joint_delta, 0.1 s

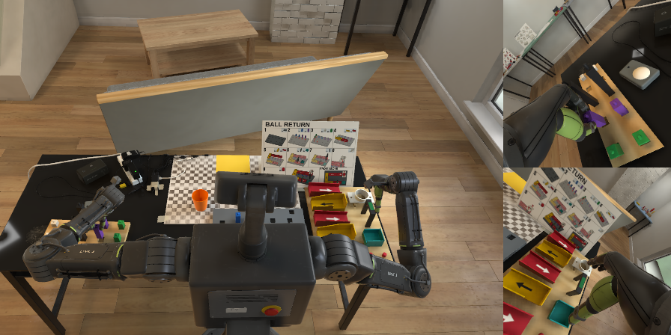R joints 1 56 29 112 61 -91 3, 403 -472 223, -2 0 -100, 100 1 -2, 96, tips 15 -12 123, 21 106 124, 4 106 125, -13 107 122, -28 104 102. L joints 20 79 -37 106 41 -91 113, 371 539 94, 0 -1 -100, -6 -100 1, 6, tips 15 -31 124, 15 -60 126, 6 -44 69, -10 -40 60, -21 -40 55. Torso joints 384. Base. Camera -448 56 1247, 70 -6 -71, -4 -100 5

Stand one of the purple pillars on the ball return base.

Rt500500500i500500500m500500500r500500500l500500500 L531508520564519442480494t502484495i503514495m500500497r500499497l500500498 B500500500
